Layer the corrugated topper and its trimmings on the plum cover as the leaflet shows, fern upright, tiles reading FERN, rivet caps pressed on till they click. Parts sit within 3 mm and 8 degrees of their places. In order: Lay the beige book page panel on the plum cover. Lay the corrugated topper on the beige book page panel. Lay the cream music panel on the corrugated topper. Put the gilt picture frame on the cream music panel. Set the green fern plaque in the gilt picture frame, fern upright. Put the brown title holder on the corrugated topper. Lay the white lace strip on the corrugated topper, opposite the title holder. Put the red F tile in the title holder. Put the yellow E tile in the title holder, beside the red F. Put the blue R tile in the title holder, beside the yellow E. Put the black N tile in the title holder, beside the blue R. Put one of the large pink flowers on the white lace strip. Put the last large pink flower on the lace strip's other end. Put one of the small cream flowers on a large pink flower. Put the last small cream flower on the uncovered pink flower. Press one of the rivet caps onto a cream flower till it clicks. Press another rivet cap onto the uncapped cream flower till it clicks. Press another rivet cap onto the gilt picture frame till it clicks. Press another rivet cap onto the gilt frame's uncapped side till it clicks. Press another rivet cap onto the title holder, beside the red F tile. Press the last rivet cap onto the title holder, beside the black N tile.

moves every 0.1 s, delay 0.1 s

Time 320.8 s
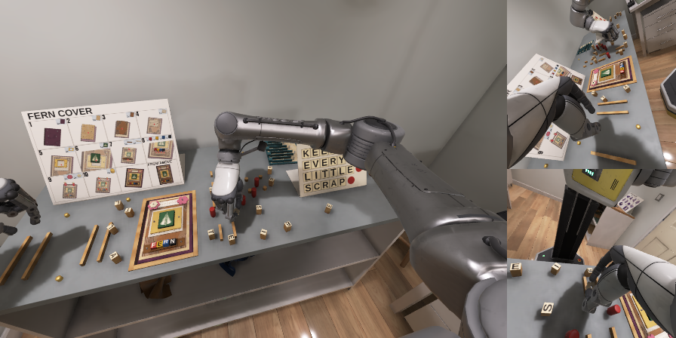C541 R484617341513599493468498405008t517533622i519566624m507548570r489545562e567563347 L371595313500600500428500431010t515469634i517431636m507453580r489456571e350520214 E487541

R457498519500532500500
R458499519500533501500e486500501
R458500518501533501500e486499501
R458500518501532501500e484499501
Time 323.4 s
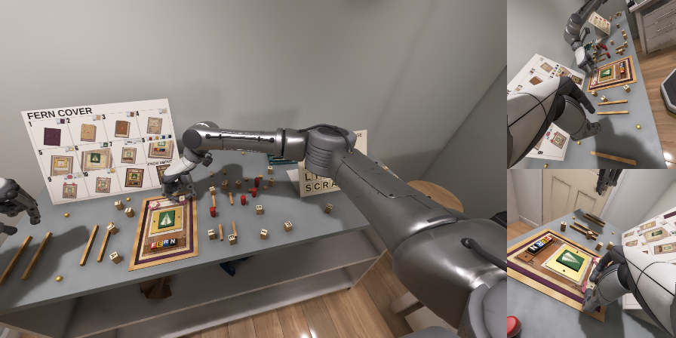C541 R440627359503598481403498476007t517533622i519566624m507548570r489545562e544568346 L372595313500600500428500431010t515469634i517431636m507453580r489456571e350520214 E487541

R501502500
R501501499
hold
Rt502506498i500496498
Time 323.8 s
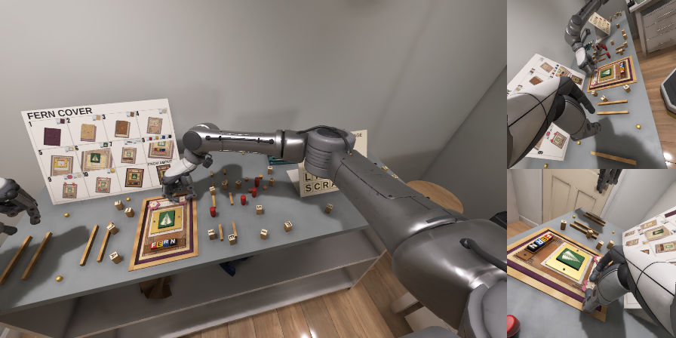C541 R440628359503598481403498476007t517533622i519566624m507548570r489545562e543569346 L372595313500600500428500431010t515469634i517431636m507453580r489456571e350520214 E487541

Rt502506498
Rt502504499
Rt501501500i501498500
Rt500499500i501500500
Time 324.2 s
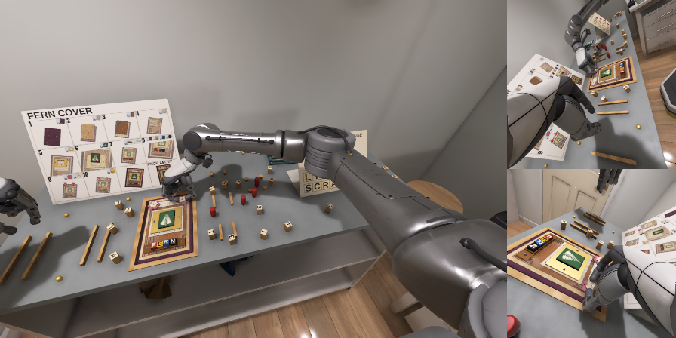C541 R440628359503598481403498476007t517533622i518566624m507548570r489545562e543569346 L372595313500600500428500431010t515469634i517431636m507453580r489456571e350520214 E487541

hold
Rt500498500i500502500
Rt499496500i499505500m500499503r500499503
Rt499495500i498507499m500500506r500499506
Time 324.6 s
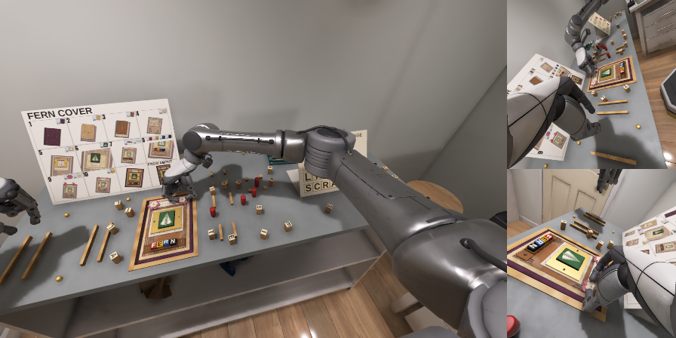C541 R440628359503598481403498476009t517532622i519566624m507548570r489545562e543569346 L372595313500600500428500431010t515469634i517431636m507453580r489456571e350520214 E487541

Rm500500507r500499506
Rt500499500m500500506r500499505
Ri500501500m500500504r500499503
Rm500500503
